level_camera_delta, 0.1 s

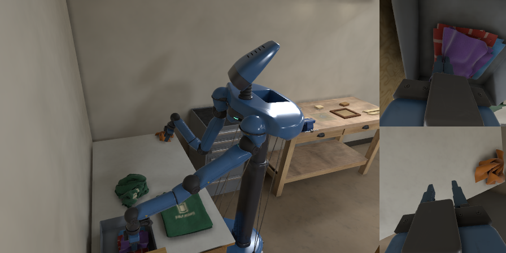R -162 1034 1704, -34 92 18, -12 -24 96, 44. L -252 1149 806, -4 100 -2, -32 1 95, 6. Base. Camera 1206, 1 48 88, 100 -3 0

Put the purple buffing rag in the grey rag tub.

L500500499501500499539 B500500500
